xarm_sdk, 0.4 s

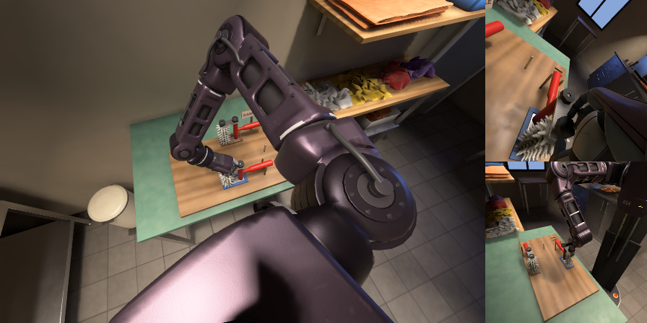R 349 -166 150, 0 0 -100, -62 -79 0, 20, tips 14 16 90, 14 62 91, 6 36 62, -8 34 55, -18 32 50. Base. Head -39 62. Camera 101 -42 712, 37 -30 -88, -64 -77 0
arm.set_servo_cartesian([348.9, -165.7, 149.6, 179.8, 0.1, -38.1])
arm.set_gripper_position(214)
arm.move_thumb(13.6, 16.3, 90.4)
arm.move_index(14.2, 62.1, 90.9)
arm.move_middle(5.6, 36.3, 62.1)
arm.move_ring(-8.0, 33.6, 55.3)
arm.move_little(-17.9, 32.3, 49.6)
base.move(0.0, 0.0, 0.0)
head.move(-39.4, 61.6)

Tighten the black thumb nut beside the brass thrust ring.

arm.set_servo_cartesian([348.8, -167.4, 148.2, 180.1, -0.2, -38.4])
arm.set_gripper_position(163)
arm.move_thumb(14.6, 21.3, 90.4)
arm.move_index(14.2, 58.1, 91.9)
arm.move_middle(5.6, 36.2, 61.5)
arm.move_ring(-8.0, 33.6, 54.7)
arm.move_little(-17.7, 32.3, 49.6)
base.move(0.0, 0.1, 0.0)
